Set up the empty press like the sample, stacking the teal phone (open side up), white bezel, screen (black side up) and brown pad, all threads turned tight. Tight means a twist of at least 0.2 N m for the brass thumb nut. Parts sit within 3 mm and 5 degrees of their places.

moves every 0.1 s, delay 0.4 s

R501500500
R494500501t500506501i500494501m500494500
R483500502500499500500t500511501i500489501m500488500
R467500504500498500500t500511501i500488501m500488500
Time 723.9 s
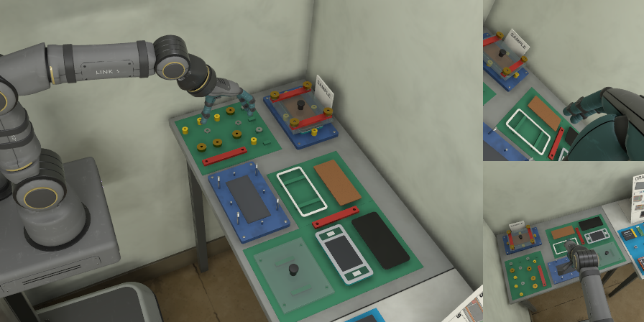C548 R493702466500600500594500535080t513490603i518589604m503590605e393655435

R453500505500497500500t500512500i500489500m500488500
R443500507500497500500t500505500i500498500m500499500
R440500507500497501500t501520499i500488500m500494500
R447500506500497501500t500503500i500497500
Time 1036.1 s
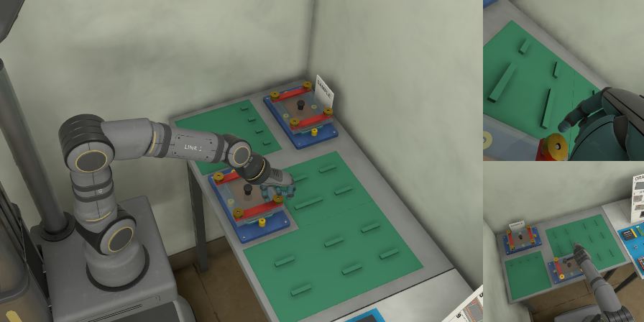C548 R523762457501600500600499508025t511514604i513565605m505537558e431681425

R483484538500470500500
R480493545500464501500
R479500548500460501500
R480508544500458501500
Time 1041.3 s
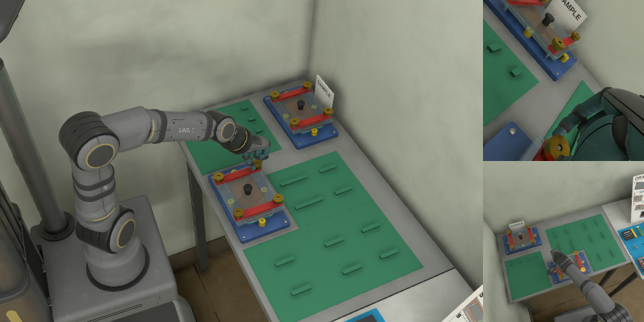C548 R510762485500600501590500544006t502526603i516552605m505538552e432681427

Rt517529488i502473486
Rt506509499i500492498
Rt500499500i500501500
Rt500499500i499502500
Rt501498500i499502500
Rt502498500i500502500
Rt504492500i500506500m500499502
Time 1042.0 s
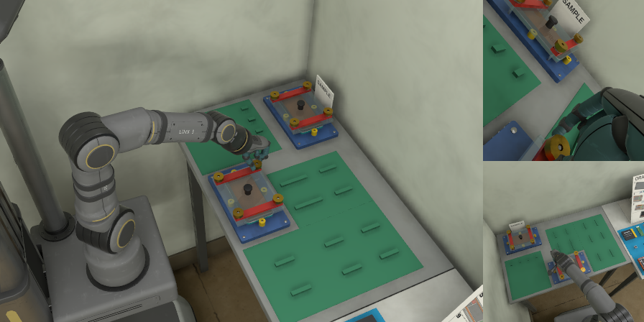C548 R510762485500600501588499548007t502526603i516553605m505538552e432681426

R501499499t508488501i498511500m500499505
Rt508492501i497512500
Rt507496501i497505500m500500505
R501498500t505500501i499499500m500500505
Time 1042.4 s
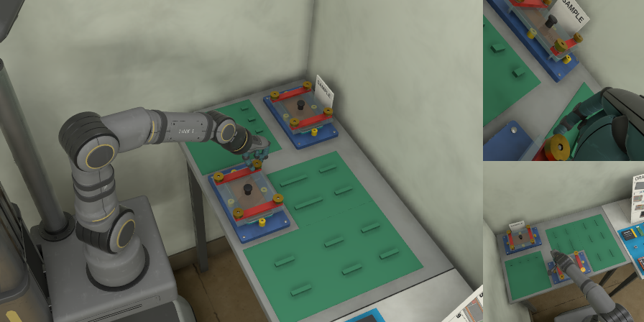C548 R510762485500600500588500548011t501523603i516556605m505538552e432681426

R500489499i500496500
R496479497500497500500i500497500m500499503
R483473491500488500500
R469475484500478500500m500500501
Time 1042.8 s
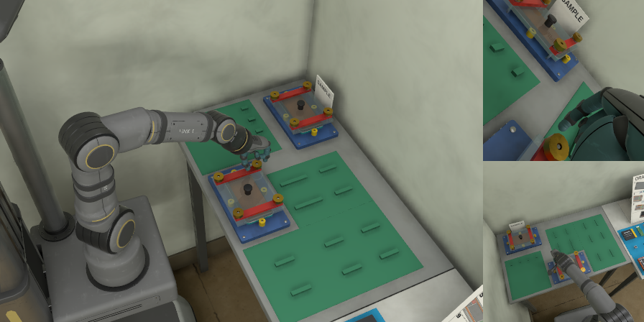C548 R510762485500600500588500547026t509514604i513567605m505537558e432681426

R456484478500469500500
R452496476499464501500e490520432
R456512478499462501500
R466524483499462501500
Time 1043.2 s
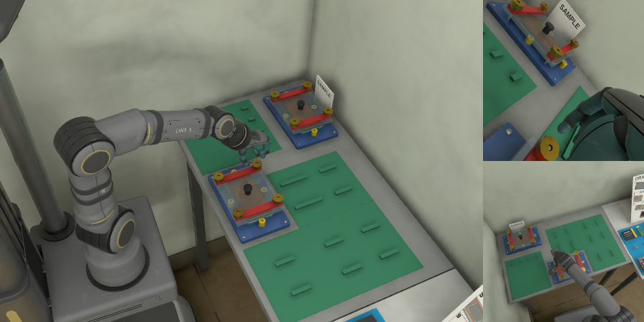C548 R508756484500600500586500551023t512514605i513564605m505536562e429681422

R480527490499465501500
R491523496499471501500
R498514499500482501500
hold
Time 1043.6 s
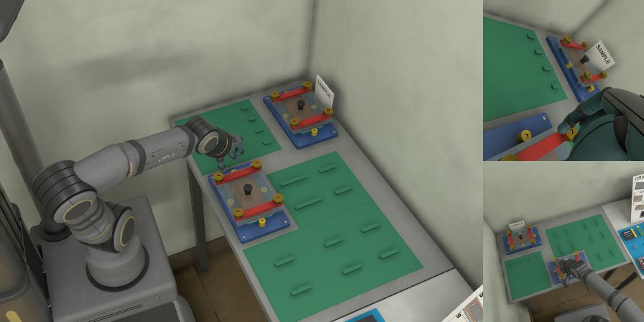C548 R492753476501600500558500581023t512514605i513563605m505537562e425687399

R501501500500498500500
hold
hold
hold
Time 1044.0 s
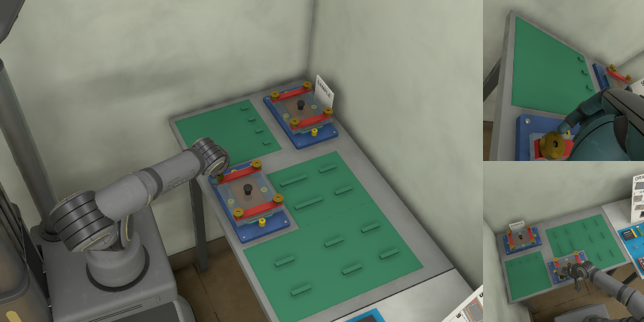C548 R487761473500600500525500597023t512514605i513563605m505537562e434693390

hold
R501499501t501505500i500495500
hold
Rt500505500i500495500
Rt500505500i500495500
Rt500504500i500495500
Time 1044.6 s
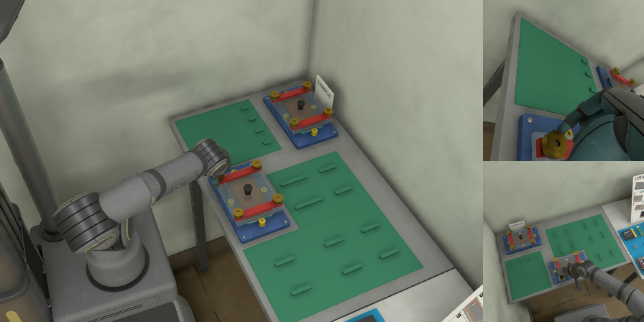C548 R487762473500600500523500597023t512515605i513563605m505537562e435693390

R500500500500502500500t500505500i500495500
R500500500500508500500t500501500i500499500
R500500500500516500500t501515496i502485495m500500499
R500500500500519500500t503529488i505471487m500500497
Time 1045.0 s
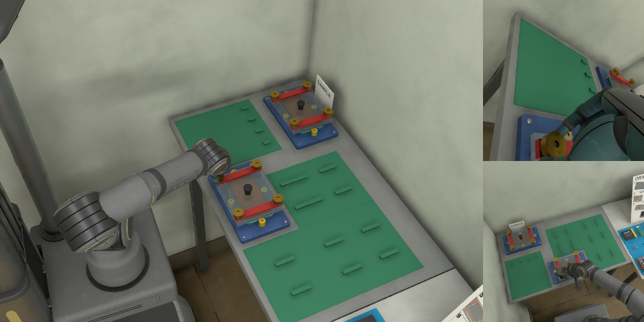C548 R487761474500600500523500597014t513520605i513558605m505537562e435693390

R501500500500518500500t505538480i507463478
R501500500500517500500t505531485i506469484m500500497
R501500500500516500500t504523491i504476490m500500497
R501500500500516500500t503516494i502483494
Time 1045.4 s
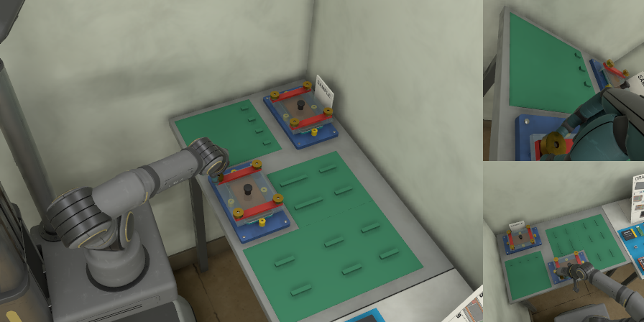C548 R487761474500600500535500594010t512523604i513555605m505537562e432691392

R501499500500516500500m500500497
R501500500500516500500
R501500499500516500500
R501499499500516500500t504518495m500500498
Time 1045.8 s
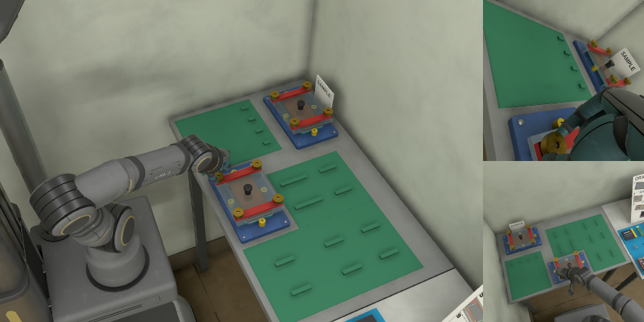C548 R487762474500600499554500584009t512524604i513554605m506537558e425689396

R501499499500516500500
R501499500500516500500
R501500500500516500500i503484494m500501498
R500500500500516500500
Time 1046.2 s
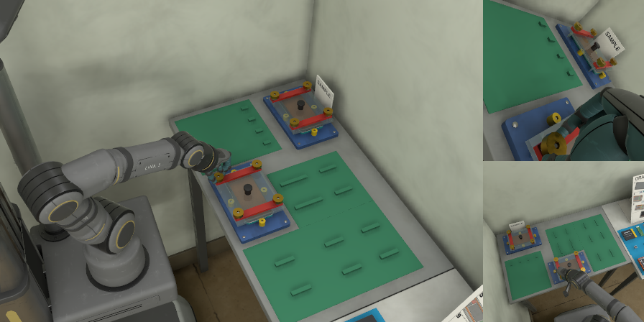C548 R487762474500600500570500572010t512523604i513554605m506537556e419687401

R500500499500516500500
R501499499500516501500
R501499500500516501500
R501499500500516500500
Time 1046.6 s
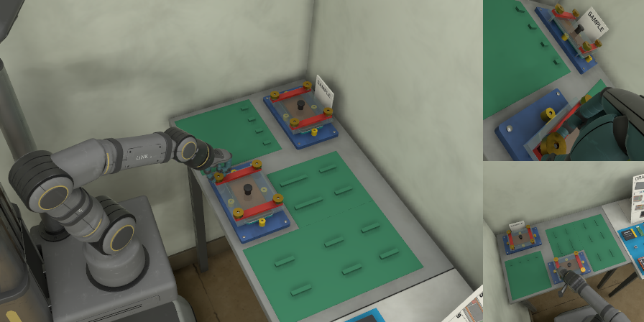C548 R487762474500600499583500557010t512523604i513554605m506538553e414686407

R501500500500516500500
R501499500500516500500t506522492i503480492
R501499500500515500500t507526490i504477490e499499508
R501499500500510500500t507529487i503473487
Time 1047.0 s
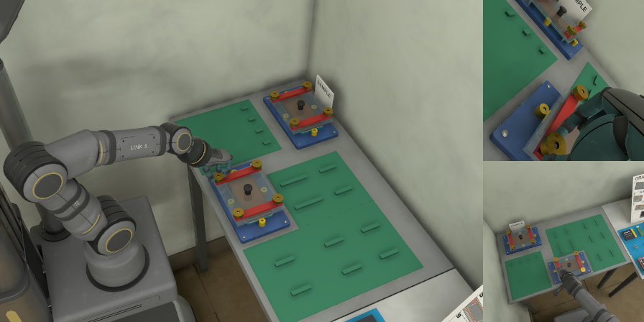C548 R487762474499600499592501539010t511523604i514554605m506538553e410685412

Rt508532484i505470485
Rt509536482i507468483
Rt509537480i507466481
hold
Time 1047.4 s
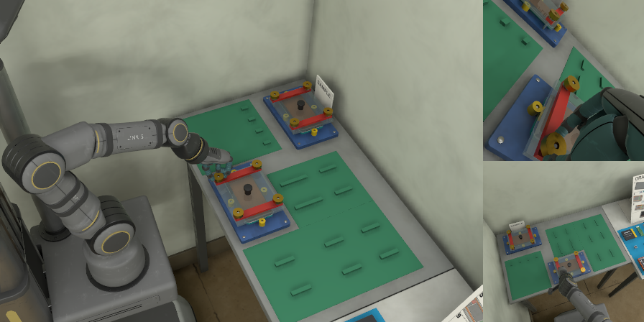C548 R487762474500600499598501521010t511523604i513554604m506538553e408685416

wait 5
Rt505520493i503481493
Rt500499500i500499500
Ri500501500
Rt500499500i500501500
Rt501499500i500502500
Rt501498500i500502500
Rt501492500i500509500m500499504
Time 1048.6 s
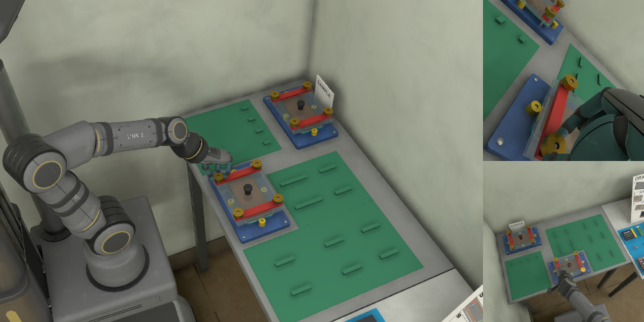C548 R487761474499600499598501519010t511523604i513554605m506538553e409685417

Rt501493500i500508500m500498506
Rt501495500i500505500m500499507
Rt501499500m500500505
Rm500500504
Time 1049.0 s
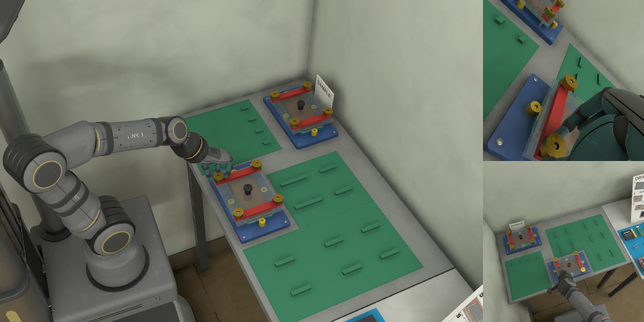C548 R487761474499600499598501519015t511520604i513557605m506538553e409685417

hold
R501500499500507500500
R501500499500519500500
R501499500500530500500
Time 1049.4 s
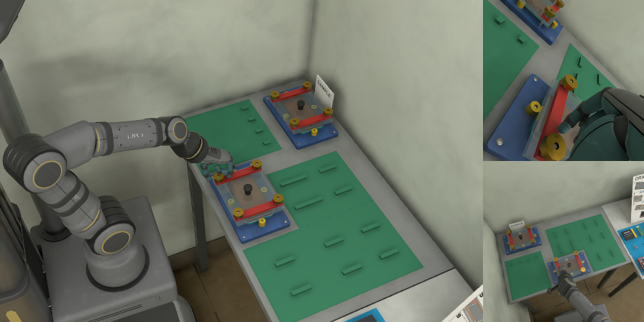C548 R487761474499600499598501519023t512514604i513564605m506537560e409685417

R500499500501535499500
R500500500500529499500
R501500500500517499500
hold
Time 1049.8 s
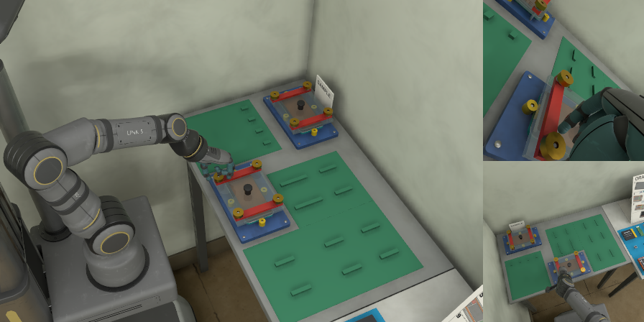C548 R487761474499600499600501505023t512515604i513564605m506536562e409685418

hold
hold
hold
hold
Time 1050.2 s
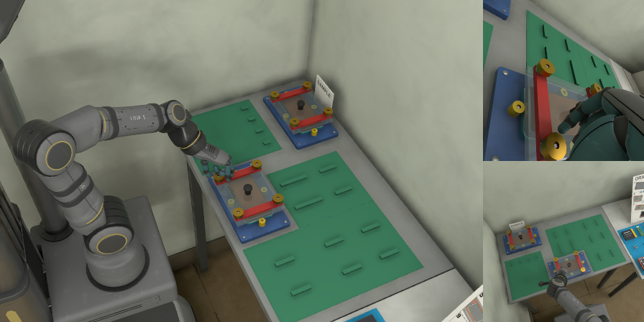C548 R487761474500600500597500474023t512515604i513564605m506536562e412683425

R500500499
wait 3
R503501508t500503500i500498500
R504501516t500505500i500496500
R497501520t501514498i501486498m500500498
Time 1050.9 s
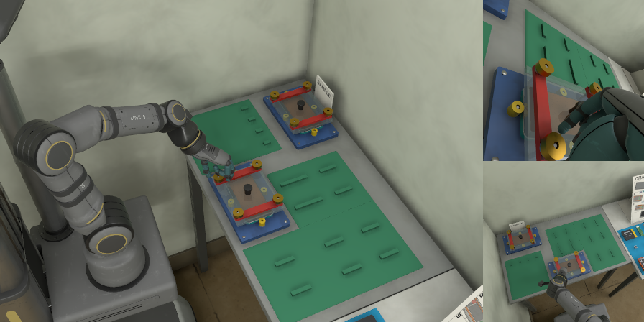C548 R486761474500600500597500474023t512515604i513564605m506536562e412683425

R487500515t500503500i500498500m499500500
R485499499t500498500i500502500
R490499482
R493500471
R494501466500501501500i498502500
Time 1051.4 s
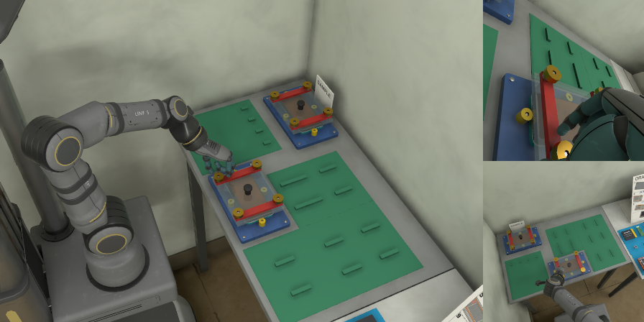C548 R487762478500600499597500474015t513520604i513559605m506536562e415682427

R510501465i496501500
R526500473i493491499
R530500499i498495500
R521500517
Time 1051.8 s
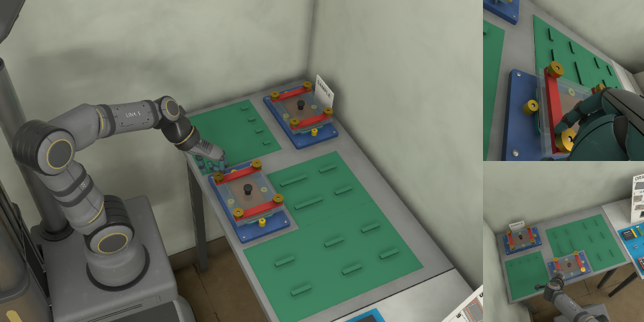C548 R483761477501600501597499476017t513518604i517561605m505536562e410684424

R512500527i500499500
R509499529
R499499521t513502502
R488499509t518508502
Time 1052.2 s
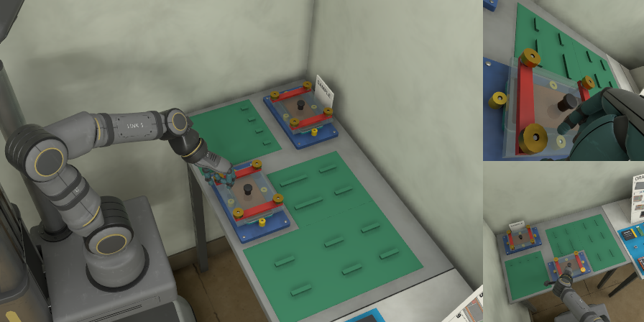C548 R489762468500600500597500474019t512518604i512562605m505536562e410684423

R485500495t518512501
R488500488t505505500
R495500490t499501500
Rt496499500
